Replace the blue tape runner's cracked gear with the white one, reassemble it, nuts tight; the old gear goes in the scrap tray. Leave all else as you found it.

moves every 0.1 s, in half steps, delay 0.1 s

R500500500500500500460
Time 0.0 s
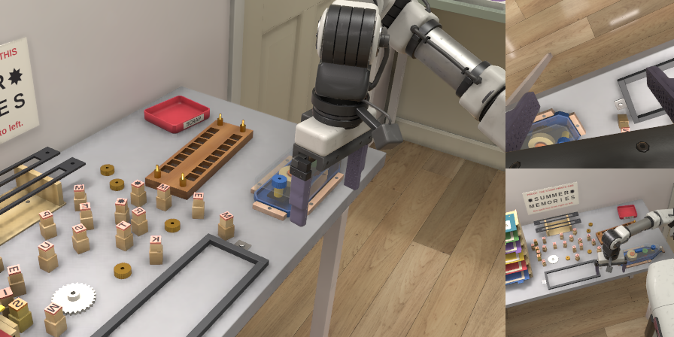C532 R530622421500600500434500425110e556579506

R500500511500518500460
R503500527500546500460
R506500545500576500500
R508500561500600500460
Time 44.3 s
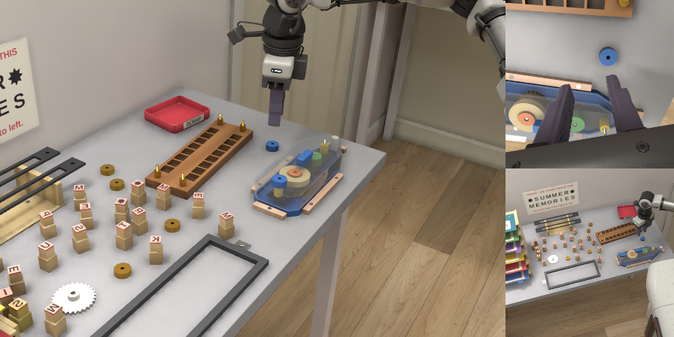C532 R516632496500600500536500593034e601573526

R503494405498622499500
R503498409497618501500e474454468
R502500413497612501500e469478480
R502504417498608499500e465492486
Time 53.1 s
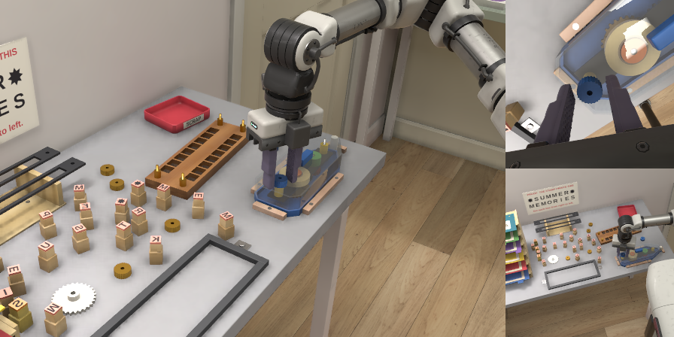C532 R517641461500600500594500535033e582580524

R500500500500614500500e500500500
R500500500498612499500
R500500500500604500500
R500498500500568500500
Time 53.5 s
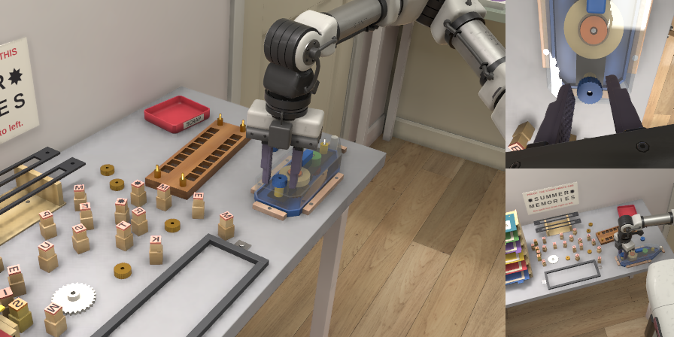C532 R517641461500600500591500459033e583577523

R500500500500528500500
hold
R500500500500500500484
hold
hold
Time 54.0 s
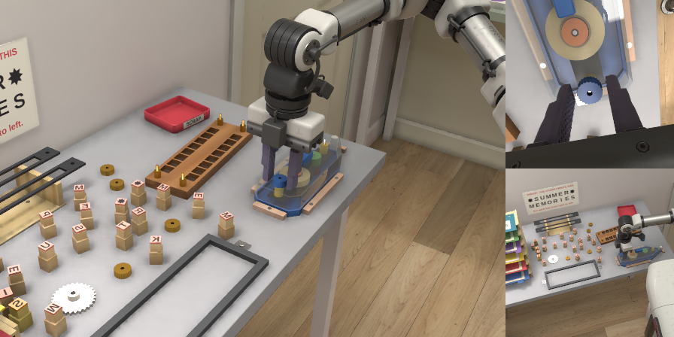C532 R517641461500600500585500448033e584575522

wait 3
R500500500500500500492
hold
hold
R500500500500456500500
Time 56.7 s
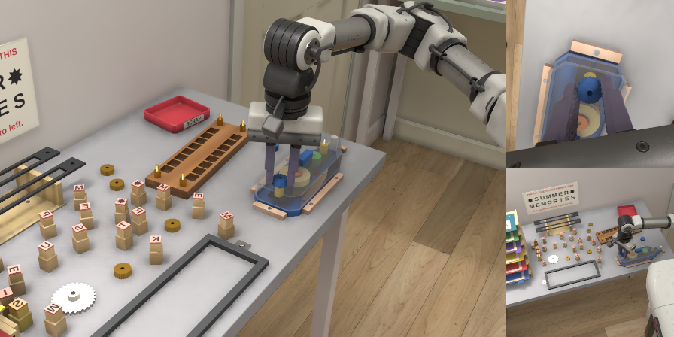C532 R517641461500600500401500485023e578596526

R500502500500388500500e497512501
R500502500500388500500e504494501
R500502500500386500500
R500502500500386500500
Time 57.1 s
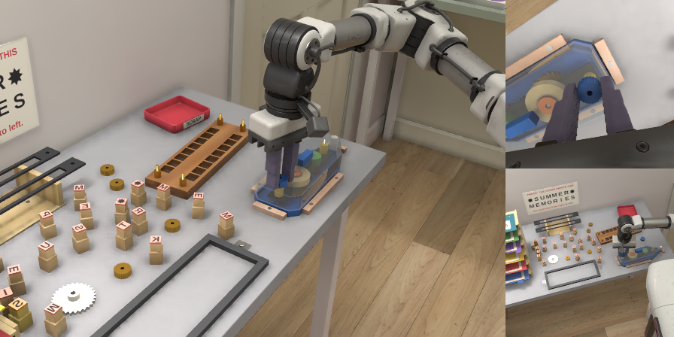C532 R517641461500600500441500419023e578596526

R500502500500388500500e502498501
R500502500500388500500e504486500
R500502500500388500500
R500502500500388500500
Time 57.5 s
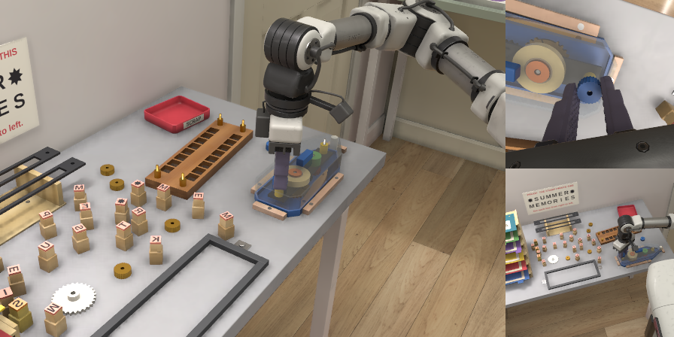C532 R517641461500600500516500401023e578596526

R500502500500394500510
R500502500500430500500
hold
hold
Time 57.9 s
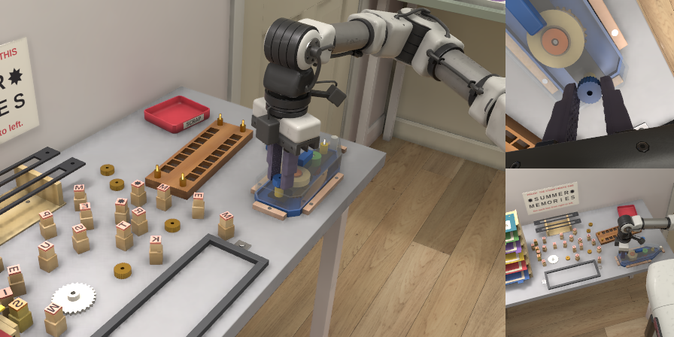C532 R517641461500600500562500422033e577600526

R500500500500508500500
R500500500500544500500
R500500500500584500500
R500500500500606500500
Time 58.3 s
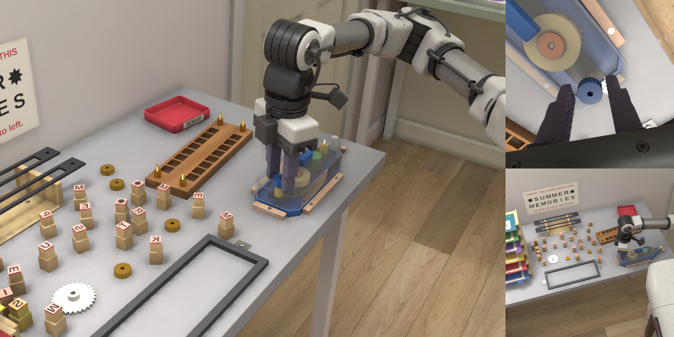C532 R517641461500600500537500407033e578598526

R500498500500612500500
R500500500500612500500
R499500502500612500500
R500500500499612502500
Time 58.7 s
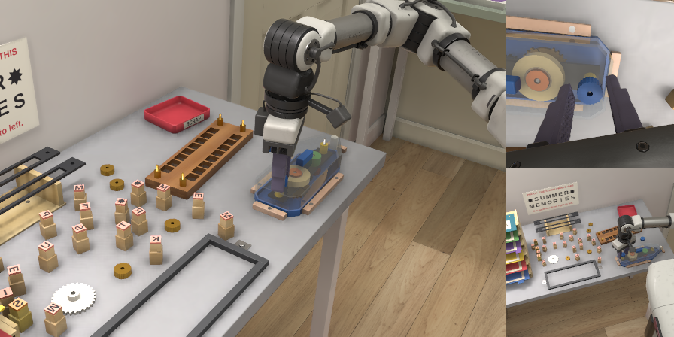C532 R517641461500600500461500408033e579592526

R500500500499612502500
R500500500500612500500
R500498500498612499500
R500498500498612499500
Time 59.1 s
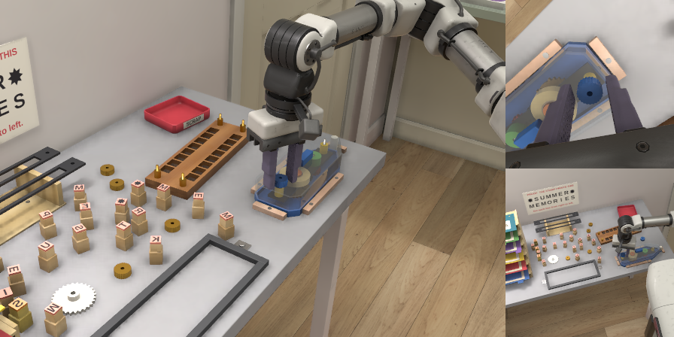C532 R517641461500600500407500463033e581585525

R500500500500612500500
R498500499500612500500e503488497
R500500500500612500500e502498501
R500500500499612502500e499508502
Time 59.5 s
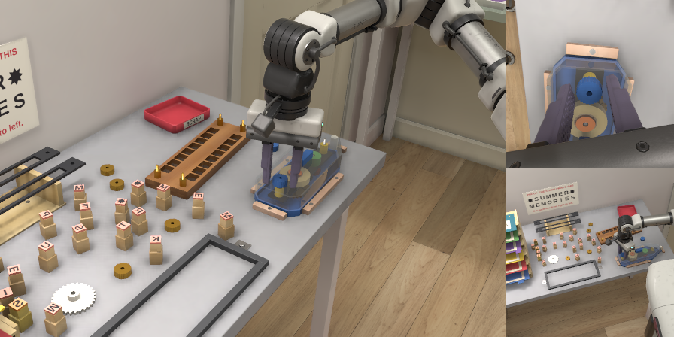C532 R517641461500600500413500549033e582581524

R500500500500614500500e499502502
R500500500498612499500
R500500500498612499500e500500500
R500500500500612500500e500502500
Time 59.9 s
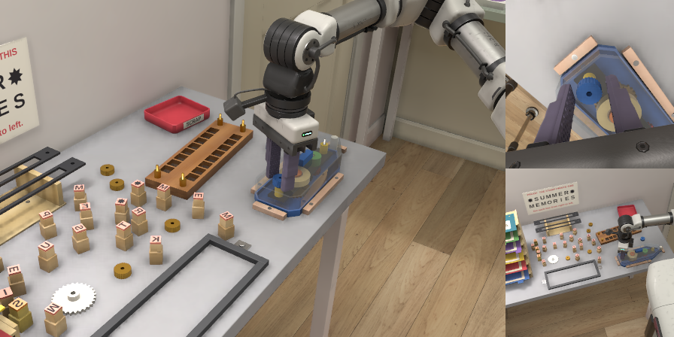C532 R517641461500600500464500593033e583580524

R500500500500612500500e497508501
R500500500500612500500e500500500
R500500500500612500500e501496498
R500502500500612500500e498502499
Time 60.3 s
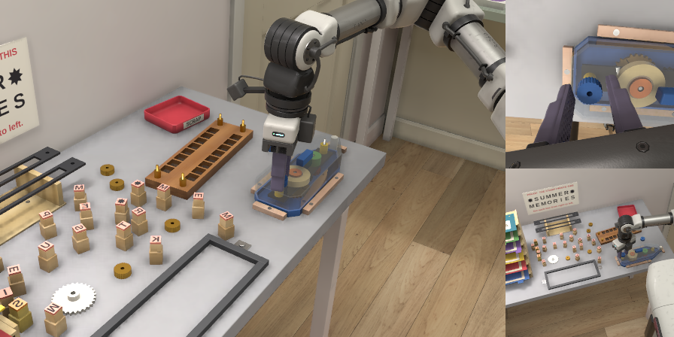C532 R517641461500600500541500591033e582581524

R500500500500612500500e501496498
R500500500500612500500e500498500
R500500500500614500500e500500500
R500500500498612499500
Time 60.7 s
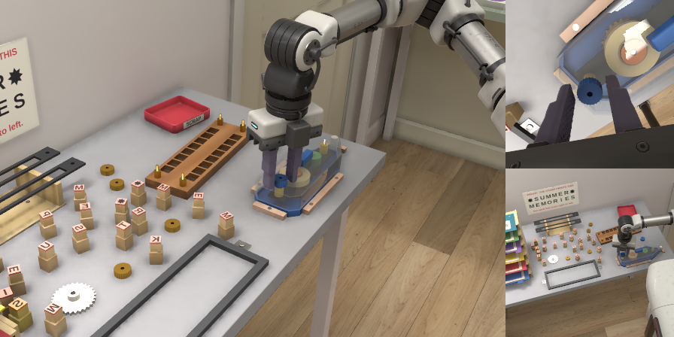C532 R517641461500600500597500525033e582581524

R500500500498612499500e505480493
R500498500500612500500e501494498
R500500500500606500500
R500500500500568500500
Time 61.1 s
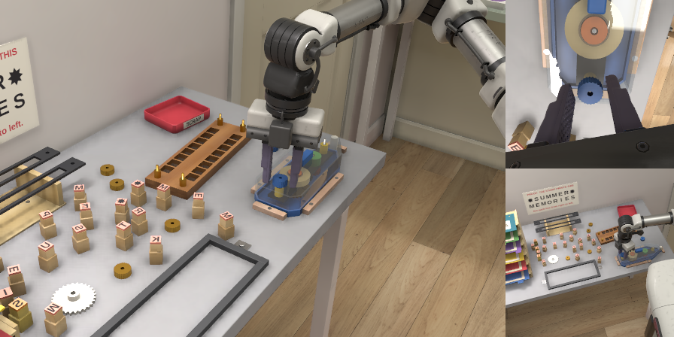C532 R517641461500600500591500460033e583578523

R500500500500528500500
hold
R500502500500500500484
R500500500
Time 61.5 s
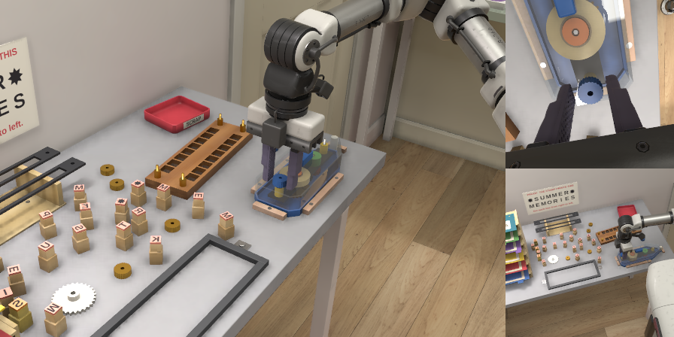C532 R517641461500600500586500448033e583577522

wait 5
R500500500500500500492
hold
hold
R500500500500456500500e495524509
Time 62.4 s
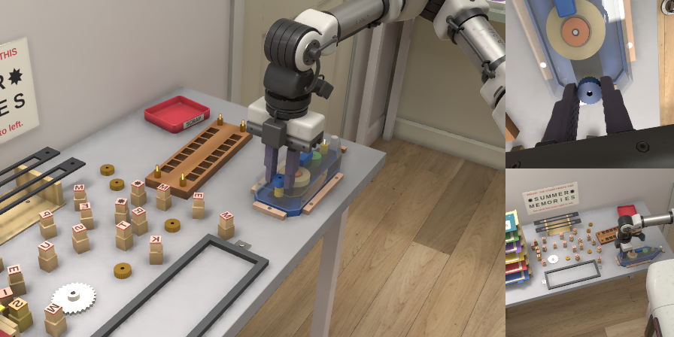C532 R517641461500600500586500449023e583576522

R500500500500412500500
R500500500500390500500
R500500500500388500500
R500500500500388500500e490542509
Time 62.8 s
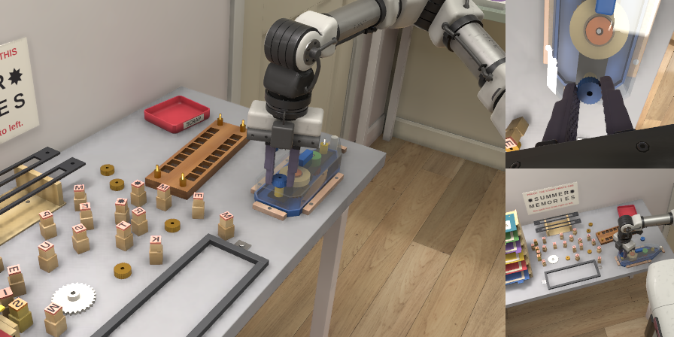C532 R517641461500600500600500504023e582584525

R500500500500388500500
R500500500500388500500
R500500500500388500500
R500500500502388501500
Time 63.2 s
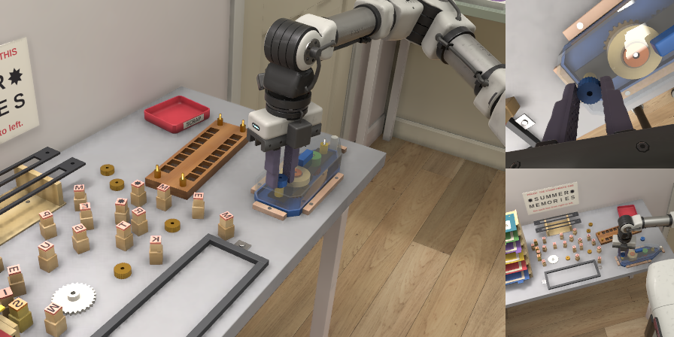C532 R517641461500600500567500574023e580591526

R500500500502388501500e489534502
R500500500500386500500
R500500500500388500500e498504499
R500500500500388500500
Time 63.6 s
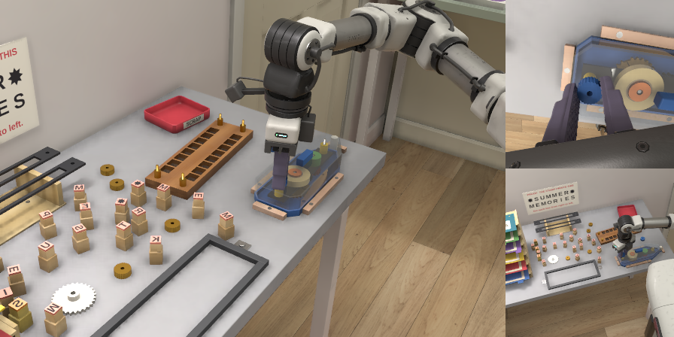C532 R517641461500600500494500600023e578596526

R500500500500388500500
R500500500500386500500e500498500
R500500500502388501500e504482500
R500502500502388501500
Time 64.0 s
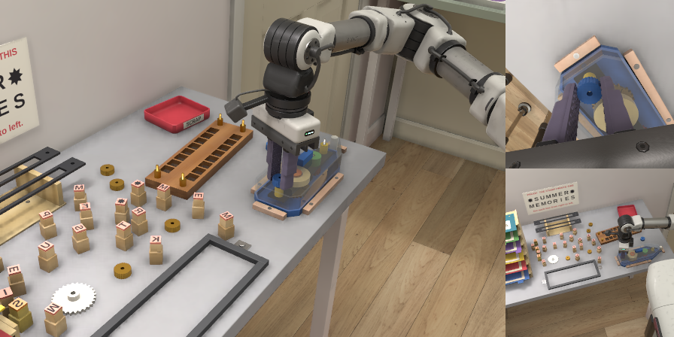C532 R517641461500600500425500566023e578596526

R500502500500388500500e499510502
R500502500500388500500e504494501
R500502500500388500500
R500502500500388500500
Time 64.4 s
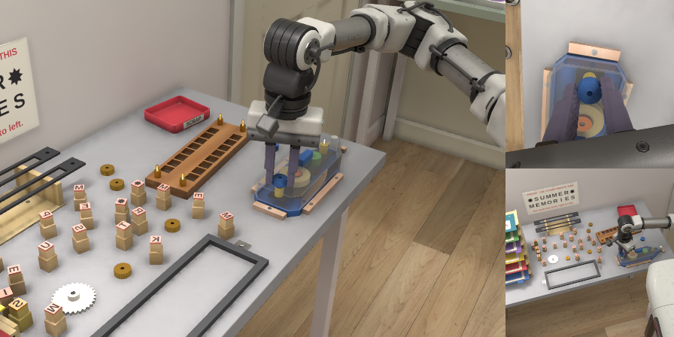C532 R517641461500600500401500484023e578596526

R500502500499386502500e503494499
R500502500499386502500
R500502500500388500500
R499502502500388500500e500502500
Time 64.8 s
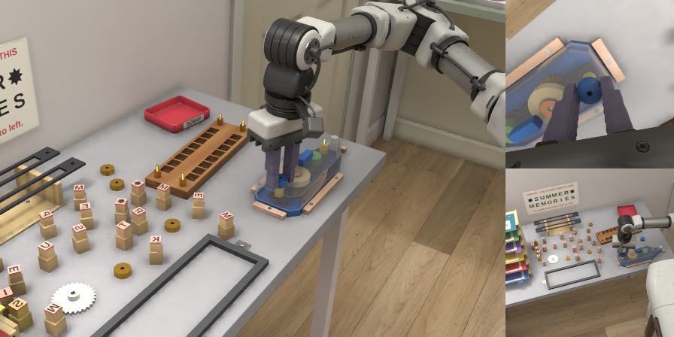C532 R517641461500600500434500425023e578597526

R500502500500388500500e503488499
R500502500500388500500
R500502500499388502500
R500502500499386502500
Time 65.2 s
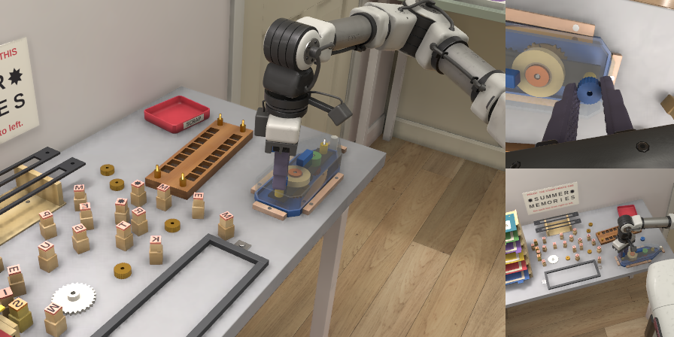C532 R517641461500600500507500400023e578598526

R500502500500394500510
R500502500500432500500
R500502500500472500500
hold
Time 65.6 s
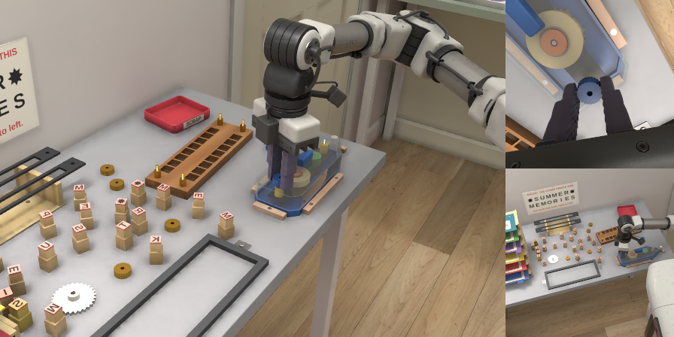C532 R517641461500600500562500421023e577601526

hold
hold
R500500500500508500500
R500500500500544500500
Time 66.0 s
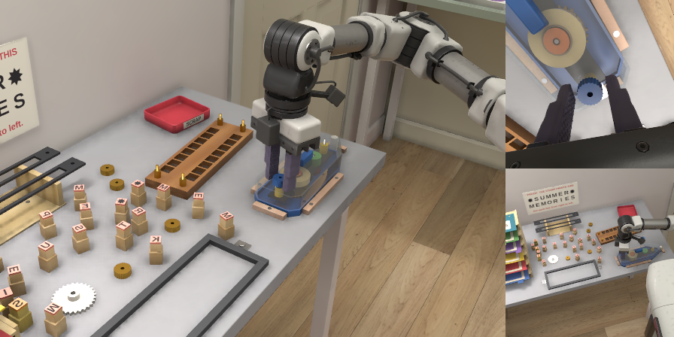C532 R517641461500600500562500422033e577601526

R500500500500584500500
R500498500500608500500
R500498500500612500500
R499498502500612500500
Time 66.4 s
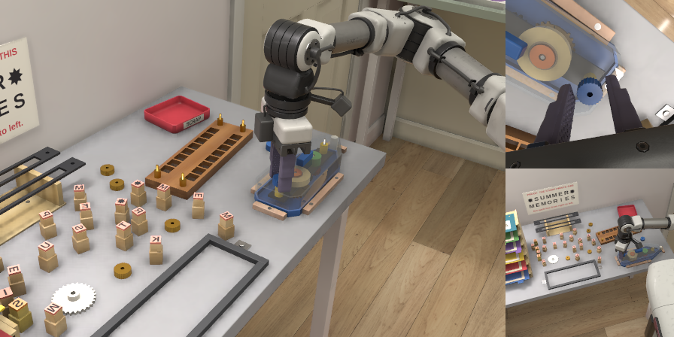C532 R517641461500600500509500400033e578596526

R500500500500612500500
R500500500500612500500
R500500500500612500500
R500500500500612500500
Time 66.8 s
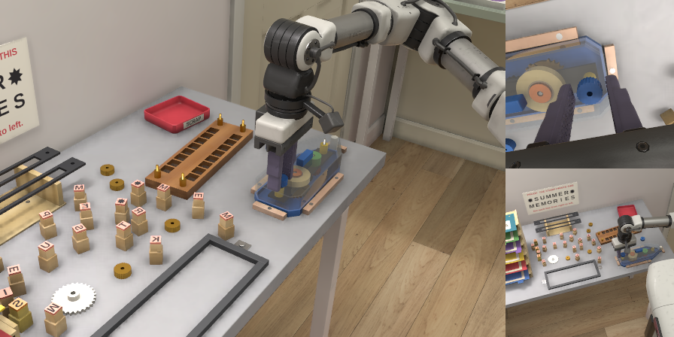C532 R517641461500600500429500430033e580590526

R500500500499612502500
R500498500499612502500
R500498500498612499500
R500500500498612499500
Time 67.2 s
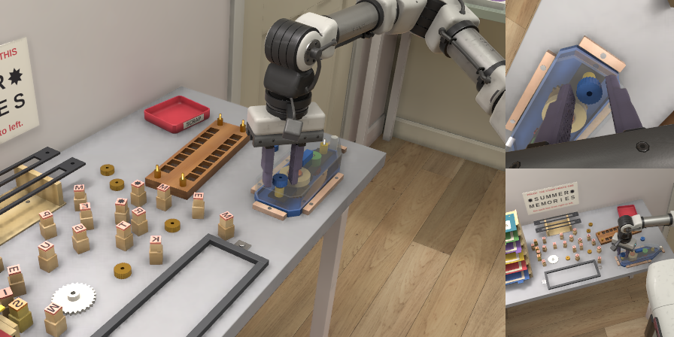C532 R517641461500600500400500492033e582582524

R500500500500612500500e503492499
R500500500500612500500
R498500499500612500500e497512503
R500500500500612500500e500502500
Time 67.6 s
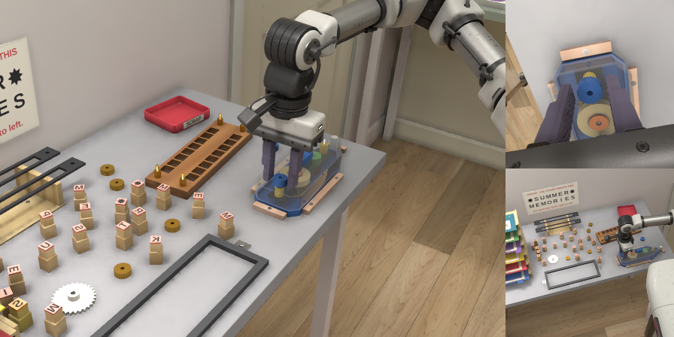C532 R517641461500600500424500565033e582580524

R500500500500612500500e499510504
R500500500500614500500e501502503
R500500500500612500500
R500500500500612500500e502498501
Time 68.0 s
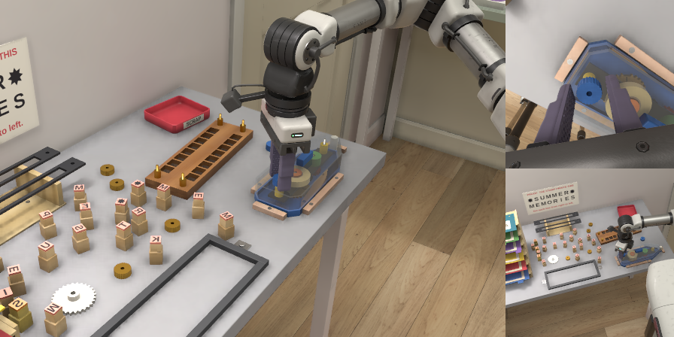C532 R517641461500600500502500600033e582580524

R500498500500612500500e502498501
R500500500499612502500e499508502
R500500500500612500500e500500500
R500500500498612499500e500500500
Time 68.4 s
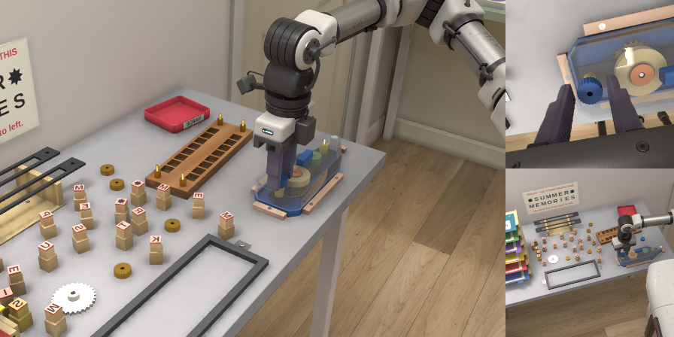C532 R517641461500600500565500576033e582581524

R500500500498612499500e499504502
R500500500500612500500e502498501
R500500500500612500500
R500500500500612500500
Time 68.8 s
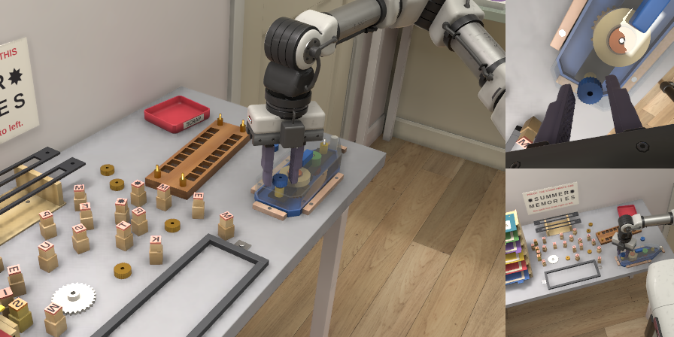C532 R517641461500600500600500497033e583579523

R500498500500606500500
R500498500500570500500
hold
hold
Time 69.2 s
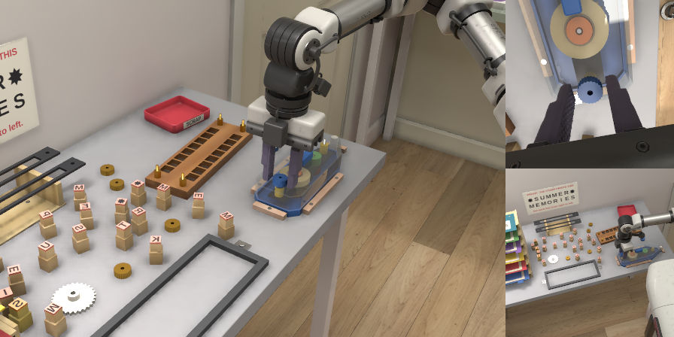C532 R517641461500600500586500449033e584573521

R500500500500500500485
hold
hold
hold
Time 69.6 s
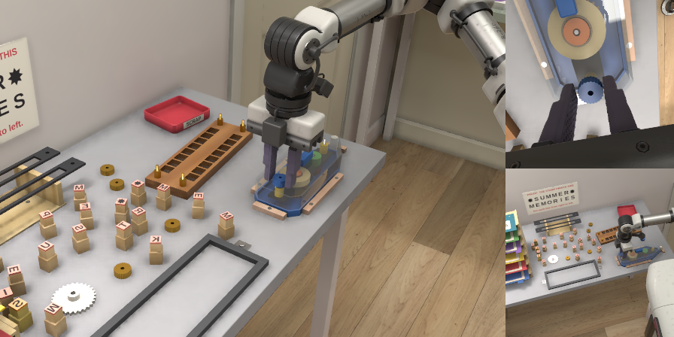C532 R517641461500600500586500449024e584573521

hold
hold
hold
R500500500500500500490
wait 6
R500500500500456500500
R500500500500412500500e492542516
R500500500500388500500
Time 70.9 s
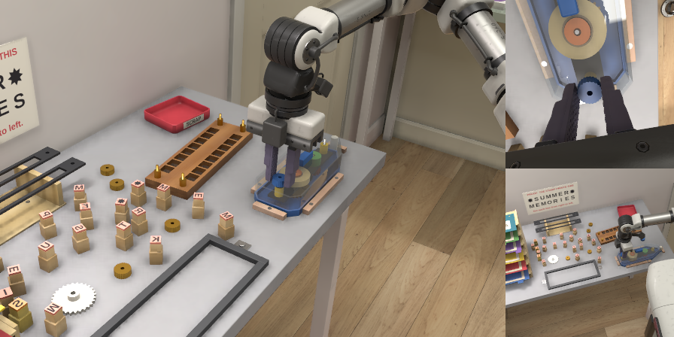C532 R517641461500600500594500466023e583576522

R500502500500388500500
R500502500500388500500
R500502500500388500500
R500502500500388500500
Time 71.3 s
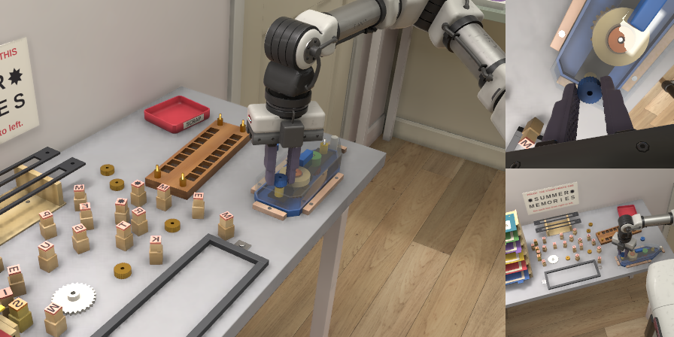C532 R517641461500600500590500543023e582584525

R500502500500388500500e487542506
R500502500500388500500
R500502500502388501500
R500502500502388501500
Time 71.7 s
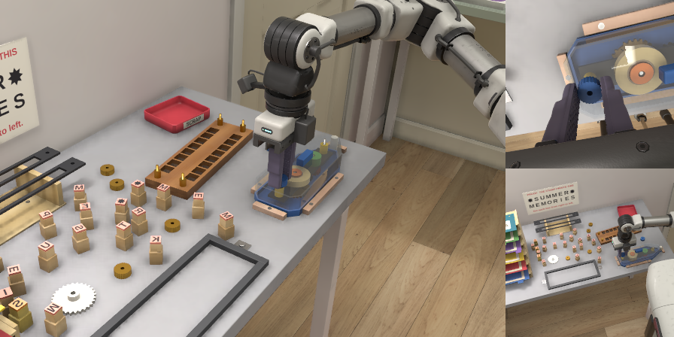C532 R517641461500600500524500597023e579592526

R502502501500388500500
R500502500500388500500
R500502500502388501500e500498500
R500502500502388501500
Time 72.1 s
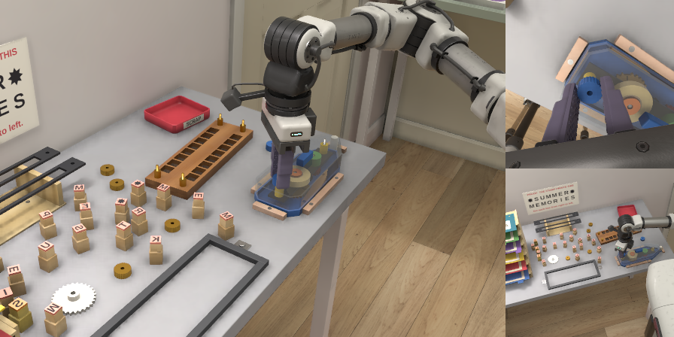C532 R517641461500600500457500590023e578596526

R502502501502390501500e500502500
R500502500500388500500e501492498
R500502500500388500500
R499502502502388501500
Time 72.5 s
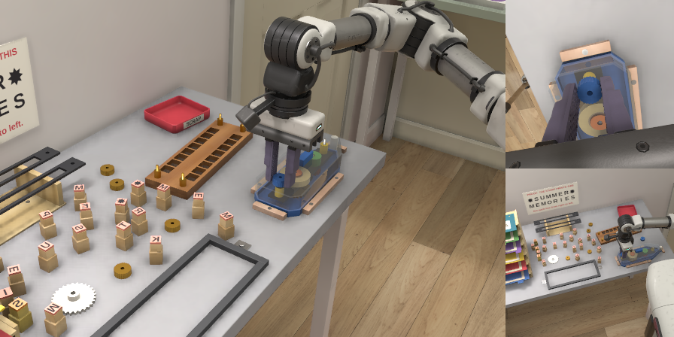C532 R517641461500600500403500524023e578595526

R499502502502388501500e502496501
R500502500500388500500e503488499
R502502501500388500500
R500502500500388500500e498504499
